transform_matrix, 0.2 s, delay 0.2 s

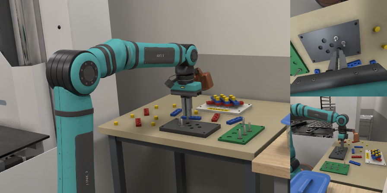R 657 111 57, 0 0 -100, -21 98 0, 6. Camera -495 -1001 549, 63 74 -25, 74 -66 -8
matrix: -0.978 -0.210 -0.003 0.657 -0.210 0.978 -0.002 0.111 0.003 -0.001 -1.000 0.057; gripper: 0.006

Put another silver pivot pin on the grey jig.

matrix: -0.978 -0.210 -0.002 0.656 -0.210 0.978 -0.002 0.111 0.002 -0.002 -1.000 0.045; gripper: 0.000
